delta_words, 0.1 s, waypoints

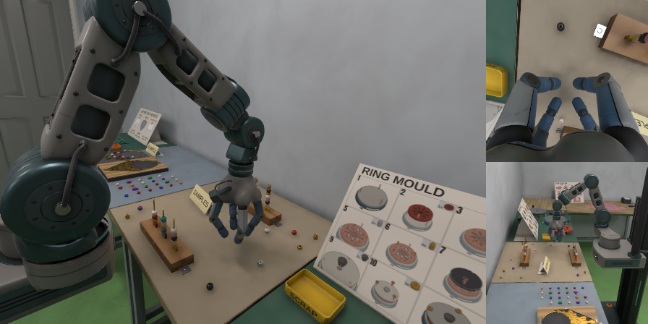R 6 357 521, -1 100 0, -22 0 97, 37, tips 0 -28 157, 28 0 158, 0 28 157, -28 0 158. Base. Camera 442, 2 31 95, 100 -7 0

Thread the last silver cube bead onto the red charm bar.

R right 55 down 25 near 20 ccw 2 tipright 1 close 1t500500500i500500500m500499500r500500500 B500500500
